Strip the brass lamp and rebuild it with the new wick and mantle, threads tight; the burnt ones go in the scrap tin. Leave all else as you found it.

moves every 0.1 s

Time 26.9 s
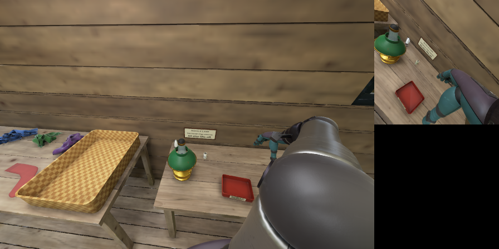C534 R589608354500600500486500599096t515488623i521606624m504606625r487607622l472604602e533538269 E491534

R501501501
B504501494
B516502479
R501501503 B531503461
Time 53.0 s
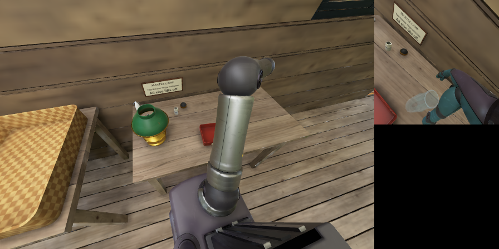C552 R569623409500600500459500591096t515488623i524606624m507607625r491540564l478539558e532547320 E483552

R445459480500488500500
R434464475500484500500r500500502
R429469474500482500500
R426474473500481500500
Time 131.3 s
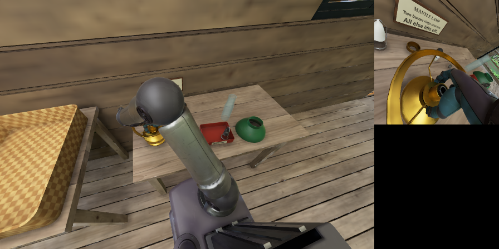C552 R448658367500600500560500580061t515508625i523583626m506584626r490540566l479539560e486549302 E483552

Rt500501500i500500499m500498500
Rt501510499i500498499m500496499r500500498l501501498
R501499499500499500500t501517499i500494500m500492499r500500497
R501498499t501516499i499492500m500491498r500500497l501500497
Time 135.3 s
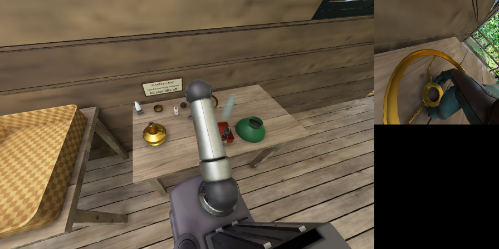C552 R535683436500600500585500553059t515507624i524581625m506581625r490543556l478541551e511579347 E483552

Rt500498500i500502500m500502500
Rt500497500i500504500m500504500
R501500499500499501500t500492500i500513500m500513500r500499502l500499501
R501499499t500493500i500514500m500515500r500498506l501498505
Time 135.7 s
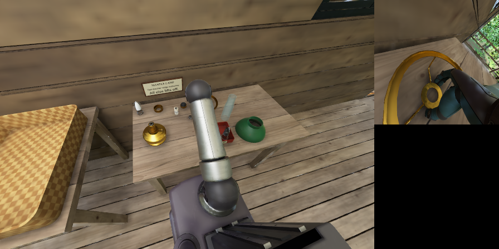C552 R535683436500600500584500555074t515501624i524590625m506589625r490542557l478541552e511579347 E483552

R501494499t500497500i500512499m501513500r500499504l501498505
R501486500i500502500m501508500r500497504l501498504e506493497
R500473500i500498500m500501500r500498504l500500504e507486493
R500463499m500496500e508481491
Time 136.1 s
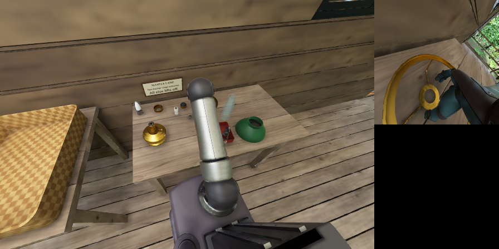C552 R535677436500600500584500555082t515499624i524595625m506598625r490539563l479539558e512576346 E483552

R500456499i500498500
R500454498r500501502l500500501
R495452495
R489451490500501500500m500499500
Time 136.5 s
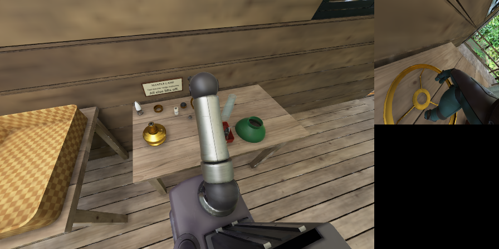C552 R534662436500600500584500555080t515499624i524594625m507594625r490540565l478539559e514568341 E483552

R475451479500504500500
R462453469500507500500
R451457460500509500500
R446462455500510500500
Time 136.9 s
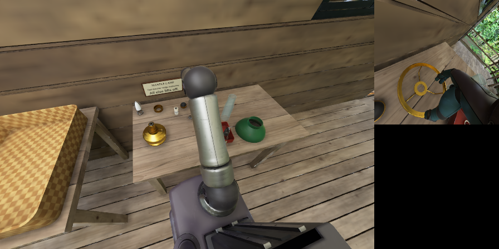C552 R521647426500600501588500548079t515499624i524594625m507594625r490540566l478539559e509558331 E483552

R443467452499511500500e480479467
R442471451499511500500e481482469
R441475451499511500500e482486472
R440478450499511500500
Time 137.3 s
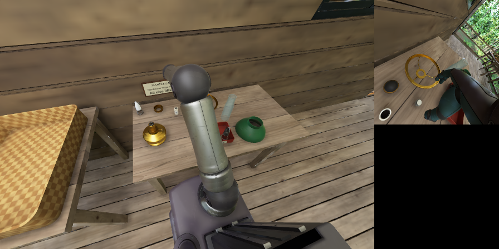C552 R502637410500600501593500537079t515499624i524594625m507594625r490540566l478539559e502551320 E483552

R439481449499511500500
R438483449499511500500
R438485449500511500500
R438488449500511500500
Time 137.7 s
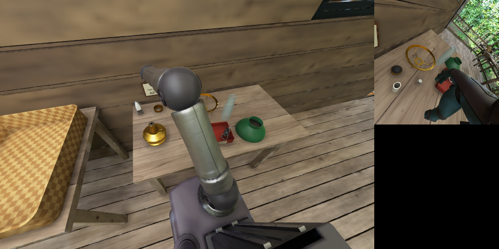C552 R481631393500600501597500524079t515499624i524594625m507594625r490540566l478539559e496549312 E483552

R438492448500511500500
R438496448499511500500
R439502449499510500500
R442509452499509500500e475512495
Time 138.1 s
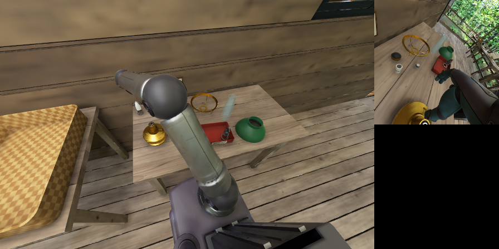C552 R460631377500600501599500512079t515499624i524594625m507594625r490540566l478539559e488550307 E483552

R453519460499507500500
R466526471
R481529483
R492526492500501500500
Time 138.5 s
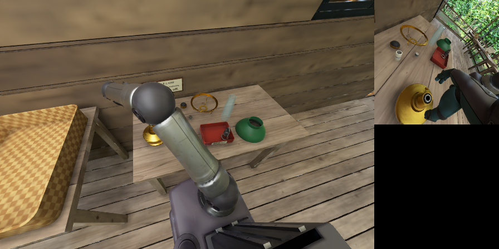C552 R448639367500600500600500507079t515499624i524594625m507594625r490540566l478539559e481555307 E483552

R498517497
R501509499
R501502499500500501500
hold
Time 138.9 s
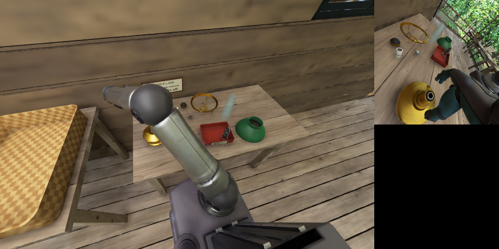C552 R448643367500600500600500507079t515499624i524594625m507594625r490540566l478539559e479556307 E483552

hold
hold
hold
R501507500t500505500i500494500m500495500
R502515500
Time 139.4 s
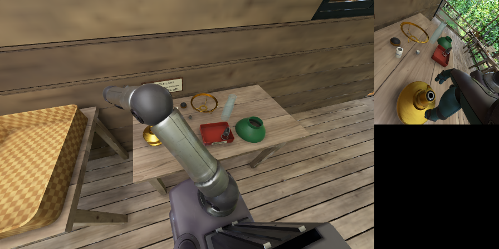C552 R448644367500600500600500507073t515502624i524590625m506591625r490540566l478539559e479556307 E483552

R502524499t500505500m500495500
R501529499t500504500i500498500m500498500
R501531499t500508500i500496500m500496500r500500498l501500498
R501531500t500501500i500500501m500500501r500500501l501500500
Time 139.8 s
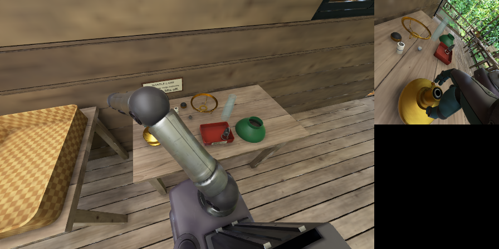C552 R448653367500600500600500507062t515509624i524586625m506586625r490540565l479539558e477559309 E483552

R502525499i500501500m500501500r500500501
R501518499t500497500
R501509499
R501504500
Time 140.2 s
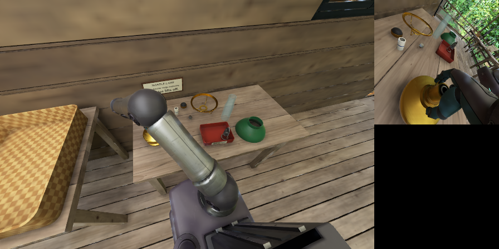C552 R448660367500600500600500507066t515507624i524587625m506588625r490540566l479539559e475562310 E483552

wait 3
Rr499500500
hold
hold
Rt500512500i500487500m500488500
hold
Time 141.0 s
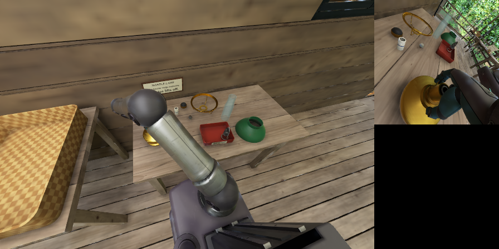C552 R448660367500600500600500507060t515509625i524584625m506585625r490540566l479539559e475562310 E483552

R501499499500499500500t500511500i500488500m500488500r501500500
Rt500499500i500501500m500499500
Rt501509499i499498500m500498499r500500499l500500499
R501500499500499500500t502527494i499489498m499491497r500500497l500500498
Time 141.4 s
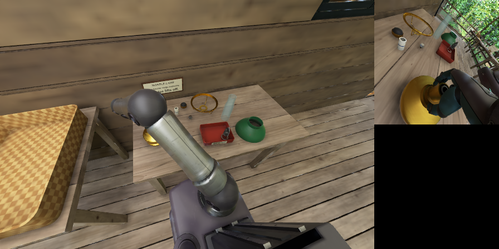C552 R448660367500600500600500508046t515515625i524576625m506576625r490540566l479539559e475562310 E483552

R501502500t504542486i498480495m499483494l500500497
R502504500500498500500t504541485i498481495m499483494r500500497
R502504500500495500500t505544483i498476493m500479493r500500497l501501498
R503503500500491500500r500500497l501501498
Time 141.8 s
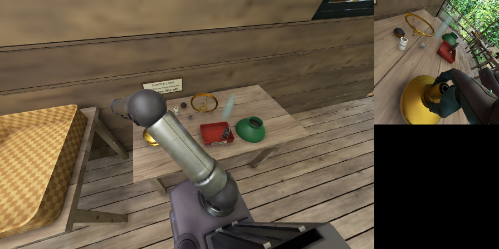C552 R447660367500600500599500510039t514519624i524573625m505573624r490540562l479539556e475562310 E483552

R502503500500485500500r500500497l501501498
R502503501500479500500r500500497l500500498
R502503501500473500500t502543484m500481494l500500498
R501503502500469500500t499542484i497477494m500482494r500501498l500500498e512486491
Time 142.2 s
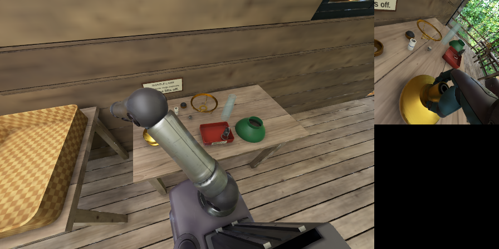C552 R448660367500600500595500530039t520519624i524573625m505572624r490540559l479540553e476558308 E483552

R501503502500468500500t498541485m501483495l500501498
R501504502500469500500t496540486i498478494m501485495
R501503502500473500500t496539486i499479494r499501499l500501499
R501504501500479500500t496538487i499480495m501485495
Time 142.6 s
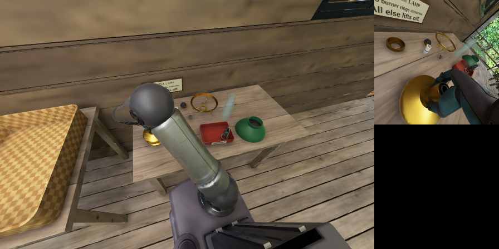C552 R448660367500600500580500560039t517518624i523573625m505572624r490541557l478541551e481553305 E483552

R501504500500486500500t498537487m501485495r500501499
hold
Rt503536488i498483495m500485495r500502499
Rt504536489i498483496
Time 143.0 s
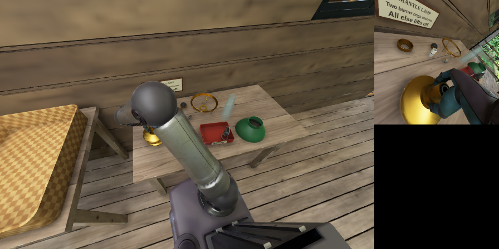C552 R447660367500600500572500569039t512518624i524572625m507572624r490542556l478541551e482552303 E483552

hold
Rm499486496
R502503500500496500500t505535490
R502503500500488500500
R502502500500477500500
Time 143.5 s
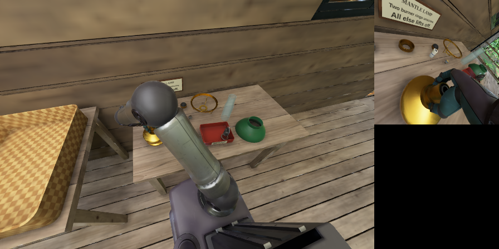C552 R448660367500600500569500572039t513518624i525572625m506572624r490543556l478542551e483551303 E483552

R502500500500465500500
R501499499500456500500t505537489i497483496
R501498499500451500500
R501498499500450500500
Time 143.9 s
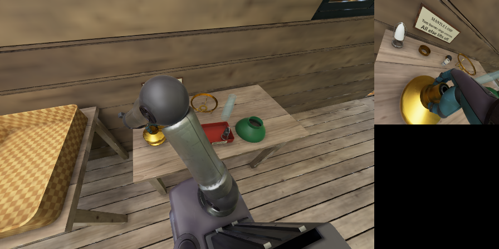C552 R448660367500600500531500595040t514518624i524572625m505572625r490543556l478542551e490546299 E483552

R502498499500451500500
R502499499500452500500
R502499499500453500500t503535489i498482495
R501499499500457500500
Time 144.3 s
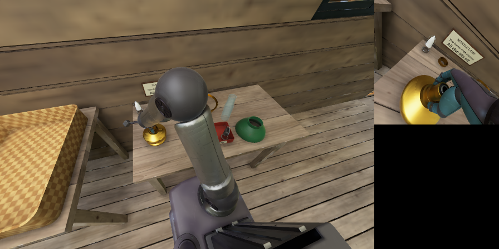C552 R448660367500600500476500597040t516518624i524573626m505572625r490543556l478542551e499542299 E483552

R502499499500462500500
R502499499500466501500
R502500499499468501500e549506540
R502500499499469501500
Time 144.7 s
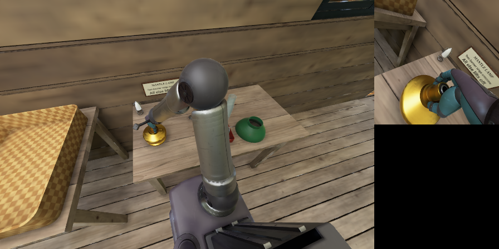C552 R448660367501600500438500579039t516518624i524573625m505573625r490543556l478542551e510542308 E483552

R502500499500470500500
R501500499500467500500e572532558
R501500498499463500500t501535489i498480495m501485495
R501499499499457501500
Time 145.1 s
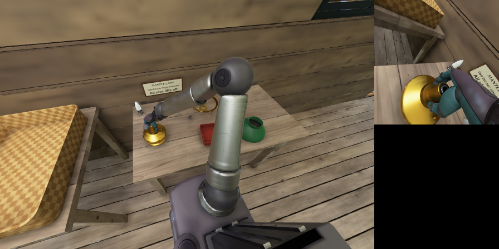C552 R447660367502600501414501551039t515518624i524573625m506573625r490543556l478542551e532551326 E483552

R502498499499453501500
R502498500499449502500
R502498499499446501500
R502498499499445501500
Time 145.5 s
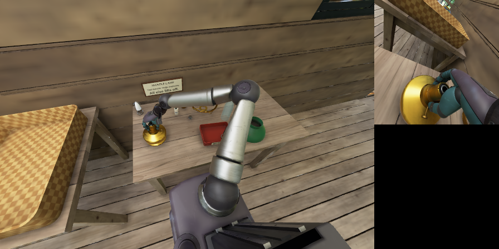C552 R447660367501600500400501497039t514519624i524573625m507573625r490543556l478542551e554581345 E483552

R502498499499444501500
R502498499500444500500
R502498499500443500500e460540521
R502498499500445500500t504534490i497481495
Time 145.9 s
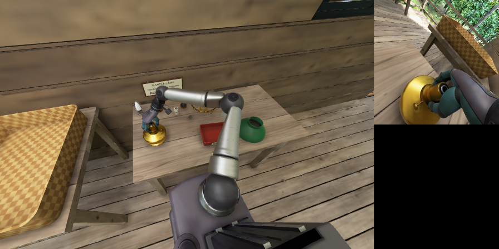C552 R447660367500600501422500437040t514519624i524573626m507573625r490543556l478542551e548600354 E483552

R502499499499449500500
R502499499500456499500
R503498499500464499500
R503498500500475499500
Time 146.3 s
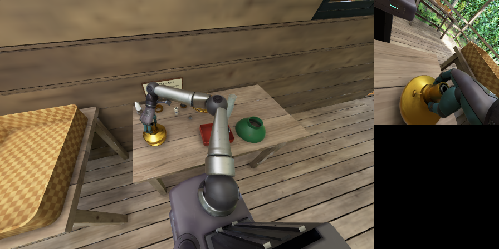C552 R447660367500600500466500406040t514518624i524573626m506573625r490543556l478542551e534605358 E483552

R503498500500486500500
hold
hold
hold
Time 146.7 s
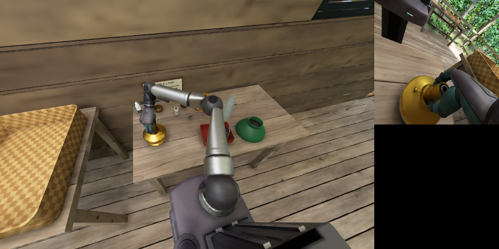C552 R447660367499600499478499402040t514519624i524573626m506573625r490543556l478542551e530605358 E483552

hold
R502499500501500499500t503519496i498489498m500491498
Rt500502500i500499500m500499500
Rt500498500i500502500m500502500
R502499500500500500500t500497500i500504500m500504500
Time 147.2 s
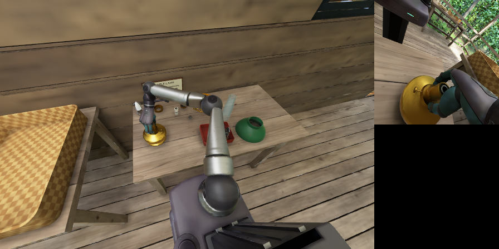C552 R447660367500600500479500402043t514517625i524575626m506575625r490543556l478542551e529605358 E483552

R502499500500499500500t500491500i500508500m500508500r500499502l500499501
R502499499500501500500t501487499i500514499m500516499r500498504l500499503
R501497499500508500500t501491500i500509500m500511500r500497505l500499503e508502500
R501495499501517500500t501497500i500504500m500504500r500499506l501499505
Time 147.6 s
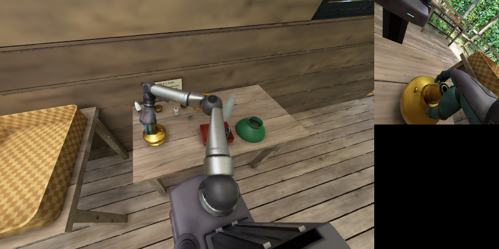C552 R447659367500600500477500403068t515505624i524588625m506590625r490541559l478540553e530605358 E483552

R501492499501529500500m500498500r500500505l500500504
R501489499500539500500r500500505l500500503
R501486499500549500500l500500502e548481489
R501484499500556501500e552472483
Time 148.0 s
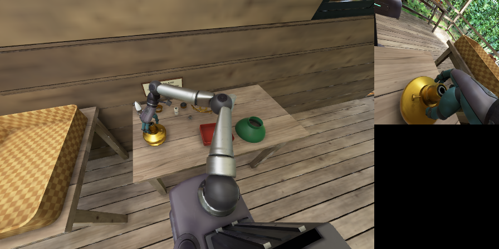C552 R447656367501600500440501420067t515506624i524588626m506588625r490540566l478540558e541601356 E483552

R501486499500561501500e549462477
R501490499500563501500l501500501e540449471
R501495499500563501500
R501497498500561501500l500499501
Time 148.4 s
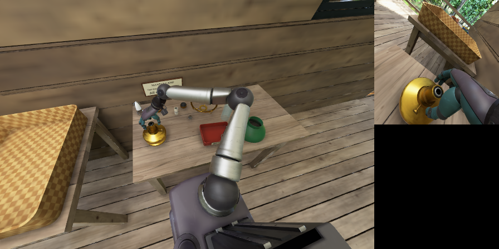C552 R447653367501600500402501479067t515506624i524588626m506588625r490540566l479540559e555585347 E483552

R501499498500559501500
R501500498501556501500
R500500499501550501500
R500498500501544501500
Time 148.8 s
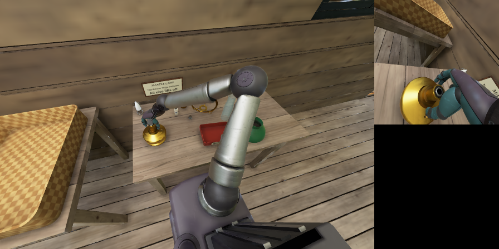C552 R447654366502600499410502543067t515506624i524588626m506588625r490540566l478539560e542554328 E483552

R501496501501539501500e430453438
R501495501501536501500e436468443
R501496500501535501500e443479450
R501496500501537501500e449487457
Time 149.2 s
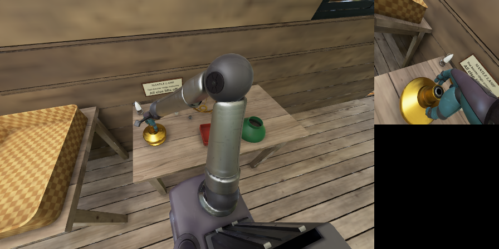C552 R447653367501600499436501577067t515506624i524588626m506588625r490540566l478539560e519541309 E483552

R501497500501542500500e456494467
R501497501501548500500
R501498501501552500500
R502499500501555500500
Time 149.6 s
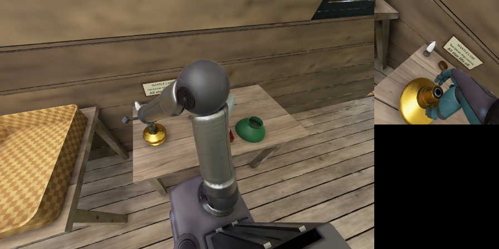C552 R447652367500600499483501598067t515506624i524588626m506588625r490540566l478539560e506540300 E483552

R502500500501557499500
R501500499500559499500
R501500498500561499500
R501501498499562499500
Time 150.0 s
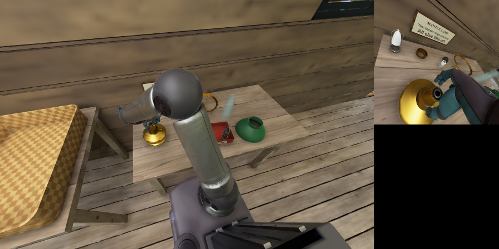C552 R448652368499600501548500588067t515506624i524588626m506588625r490540566l478539560e494545302 E483552

R501501497499561499500e465529522
R501501498499557499500
R501501498499550500500
R501501498499542500500
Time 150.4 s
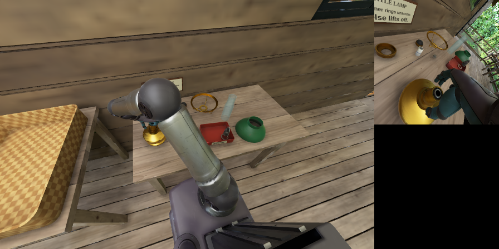C552 R448652367500600501592500539067t515506624i524588626m506588625r490540566l478539560e484554309 E483552

R501500498499533500500
R501500499499523500500
hold
R502500500500505500500
